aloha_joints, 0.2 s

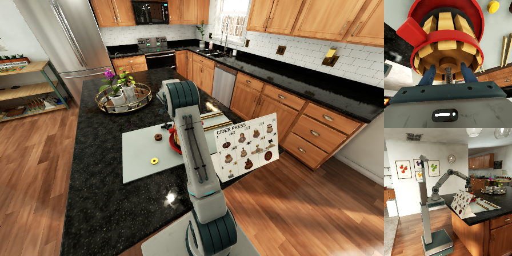R joints 11 39 1 81 -28 75 -52, 578 -195 178, -28 -40 -87, 80 -59 1, 62. Torso joints 613. Base. Head -31 41. Camera -4 107 718, 65 -39 -66, -51 -86 0
[0.198, 0.685, 0.026, 1.419, -0.491, 1.306, -0.913, 0.57, 0.613, 0.000, 0.000, 0.000, -0.539, 0.715]

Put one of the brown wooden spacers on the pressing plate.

[0.215, 0.703, 0.033, 1.316, -0.423, 1.380, -0.896, 0.57, 0.613, 0.000, 0.000, 0.000, -0.538, 0.715]
